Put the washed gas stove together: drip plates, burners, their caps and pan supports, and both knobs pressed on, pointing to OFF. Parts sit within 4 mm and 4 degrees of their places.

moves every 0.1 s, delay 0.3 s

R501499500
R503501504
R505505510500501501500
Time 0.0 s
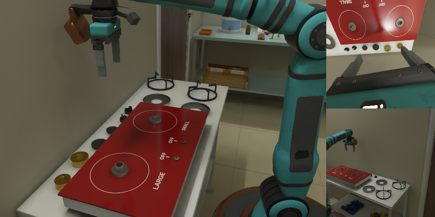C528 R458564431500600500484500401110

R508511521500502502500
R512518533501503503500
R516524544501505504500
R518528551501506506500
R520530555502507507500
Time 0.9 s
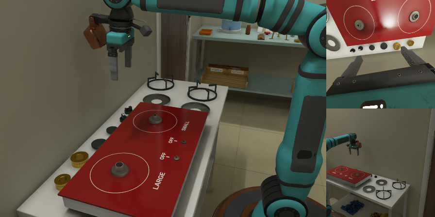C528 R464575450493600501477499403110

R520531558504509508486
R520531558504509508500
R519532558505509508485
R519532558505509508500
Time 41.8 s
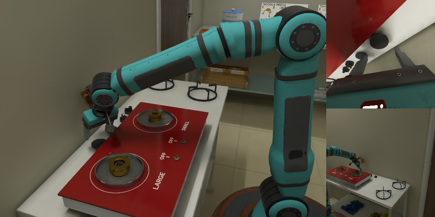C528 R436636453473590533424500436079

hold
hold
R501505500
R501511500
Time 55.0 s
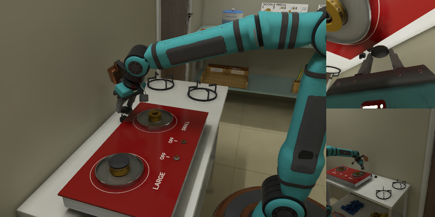C528 R460619473468591527435500424047

R544494491500495500500
R532499494500497500500
R521502496
R511504498
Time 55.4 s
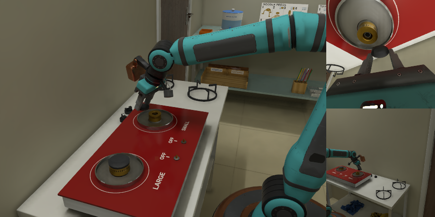C528 R478615470465591524442500418047

R505503499500499500500
R502502499
hold
hold
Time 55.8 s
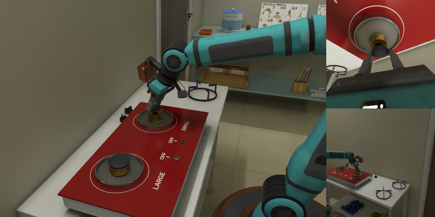C528 R487616468465591523444500417047

R501499500
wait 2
R501502500
R501506500
R501508500
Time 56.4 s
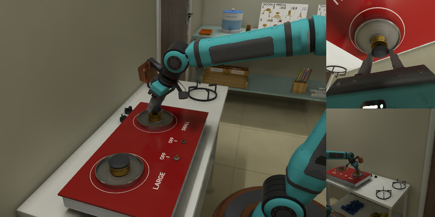C528 R487616468464591523445500416047

R501508499
R501506499
R501504499
hold
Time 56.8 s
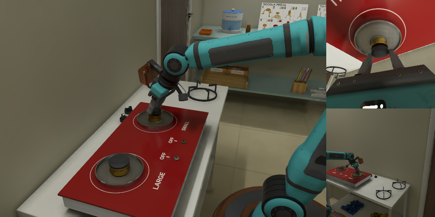C528 R487619468464591523445500416047

R501500500
hold
hold
R501499500500500500515
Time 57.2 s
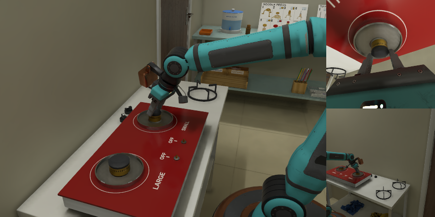C528 R487620468464591523445500416047

hold
hold
hold
hold
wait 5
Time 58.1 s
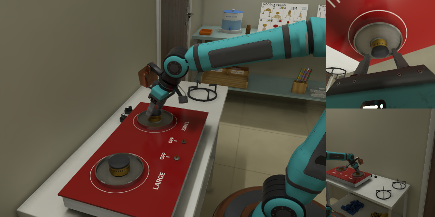C528 R487620468464591523445500416062

R501492500
R501486502500501500500
R502481511501502500500
R502482524501503501500
R504488541501504501500
R505494554501506501500
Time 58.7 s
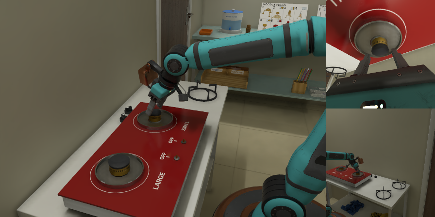C528 R487618468465591523445500417062

R506499563501508502500
R507503567502509502495
R507505569502510502500
R507505570503510502493
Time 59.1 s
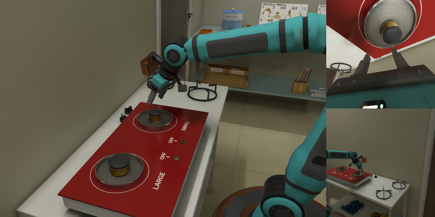C528 R488614482465590526440500420062

R507506570503511502500
R508506570503511502492
R507506570503511502500
R508506569503511502493
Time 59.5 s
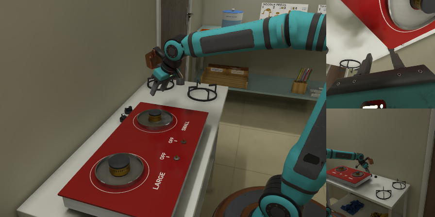C528 R490616505466589531432499427050

R507505569503511502500
R508505569503512502493
R507505569504511502500
R507506569504511501500
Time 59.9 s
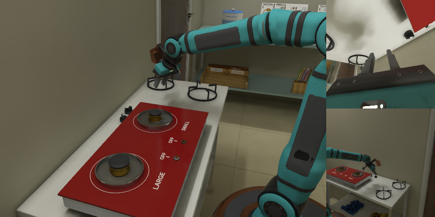C528 R492619529468587537423499436035

R507505569504511501500
R507506569503510501500
R507505567503509501500
R507505564503508501497
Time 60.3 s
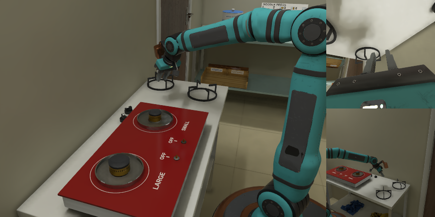C528 R494621553472585544416500446028

R506506557503507501497
R505507548502506501500
R504508534
R503508522501503501500
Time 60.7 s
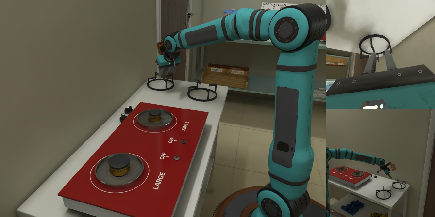C528 R496623575476584549411500455025

R502507511
R501505504501501500500
hold
hold
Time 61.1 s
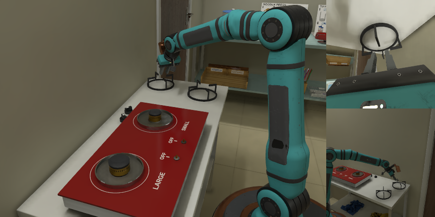C528 R498626587477583550409499460025

hold
R501505499
R501511499
R501517499
R500519498
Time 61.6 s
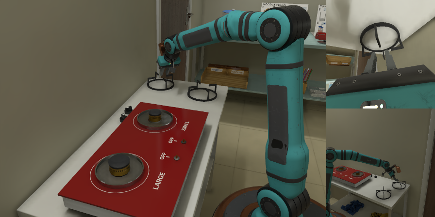C528 R498628588478583551408500460025

R500518498
R500515499
R501510499
R501506499
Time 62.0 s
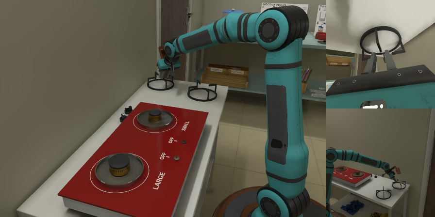C528 R498633588478583551408500460025

R501502499
hold
hold
R501498499500500500475
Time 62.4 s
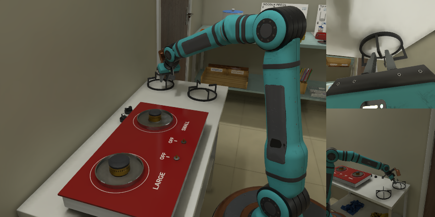C528 R498637588478583551408500460025

hold
hold
hold
hold
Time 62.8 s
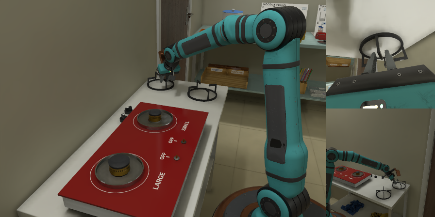C528 R498638588478583551408500460022

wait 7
R500491498
R500485497
R500481489
R501483478
R500483462
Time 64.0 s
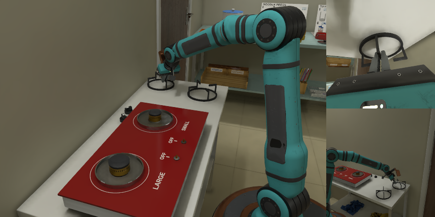C528 R498638588478583551408500460006

R499481449
R498479439501499501500
R498480434
R499481433
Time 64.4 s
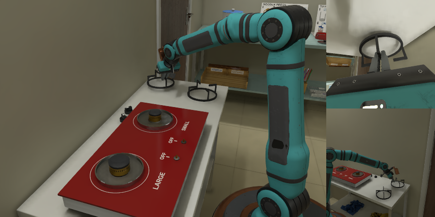C528 R497633582478583551408500460006

R499481433
R498480432500499500500
R498480432
R498480432
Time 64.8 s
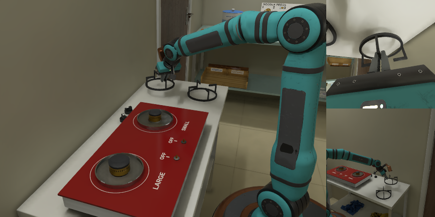C528 R497627561477583551409500459006

R498480432
R498480432500499500500
R498480432
R498480431500498501500
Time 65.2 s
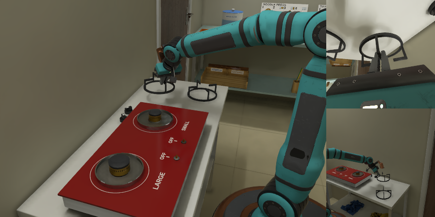C528 R496620538477583551409500459006

R498480432
R498480432
R498481432500499500500
R498482432
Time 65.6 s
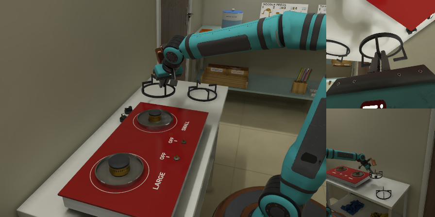C528 R495614515477583551409500458006

R498483432
R498486433
R498490436500499500500
R498496442
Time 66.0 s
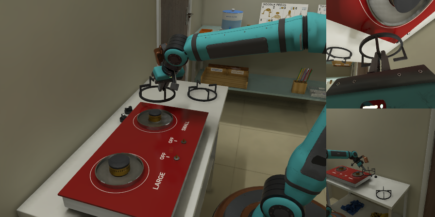C528 R494609492476583551410500457006

R499501450
R499508461
R499512470500499501500
R499516481
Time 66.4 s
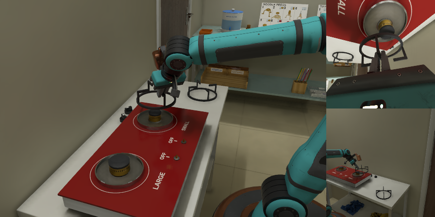C528 R494605471476583551410500457006

R500516489
R501512495
R501507498
hold
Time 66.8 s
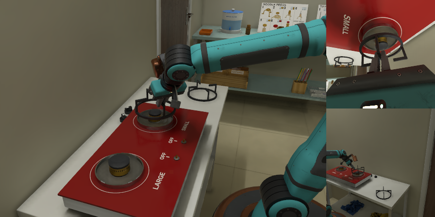C528 R493609459475583550410500456006

hold
hold
hold
hold
